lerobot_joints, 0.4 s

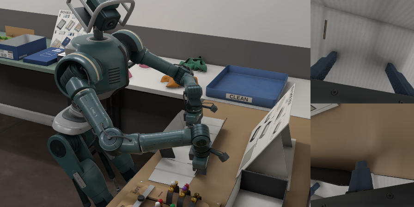R joints 53 30 -36 67 -110 94 17, 567 -218 32, 1 41 -91, 5 -91 -41, 0. L joints 61 23 -72 97 -121 96 68, 456 63 14, 10 0 -100, 1 -100 0, 99. Torso joints 347. Base. Camera 841 -1483 853, -32 86 -40, 93 36 2
{"right_j1.pos": 52.7, "right_j2.pos": 29.8, "right_j3.pos": -36.3, "right_j4.pos": 66.8, "right_j5.pos": -110.1, "right_j6.pos": 94.3, "right_j7.pos": 17.1, "right_grip.pos": 0, "left_j1.pos": 60.9, "left_j2.pos": 23.0, "left_j3.pos": -71.9, "left_j4.pos": 97.2, "left_j5.pos": -121.1, "left_j6.pos": 96.3, "left_j7.pos": 67.7, "left_grip.pos": 90, "t1.pos": 347.1, "forward.pos": 0.0, "left.pos": 0.0, "turn_left.pos": 0.0}

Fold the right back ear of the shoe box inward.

{"right_j1.pos": 46.9, "right_j2.pos": 33.1, "right_j3.pos": -35.1, "right_j4.pos": 82.6, "right_j5.pos": -108.7, "right_j6.pos": 96.0, "right_j7.pos": 30.6, "right_grip.pos": 0, "left_j1.pos": 59.7, "left_j2.pos": 22.9, "left_j3.pos": -72.9, "left_j4.pos": 96.0, "left_j5.pos": -122.3, "left_j6.pos": 94.5, "left_j7.pos": 67.3, "left_grip.pos": 91, "t1.pos": 345.9, "forward.pos": 0.0, "left.pos": 0.0, "turn_left.pos": 0.0}
